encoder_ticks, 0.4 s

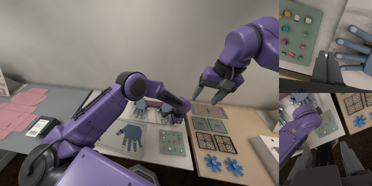R joints 141 32 65 97 96 112 -160, 446 -110 420, 0 0 -100, 0 -100 0, 60. L joints 114 -16 36 74 -22 -57 4, 494 -61 80, 0 0 -100, 92 39 0, 5. Torso joints 808. Base. Camera 124 32 705, 63 27 -73, 40 -92 0
3656,2408,2788,3151,3141,3321,224,60,3343,1867,2459,2885,1801,1405,2094,5,808,0,0,2048

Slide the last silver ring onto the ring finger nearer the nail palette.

3655,2408,2788,3150,3141,3320,224,60,3320,1878,2464,2870,1778,1398,2103,0,809,0,0,2048
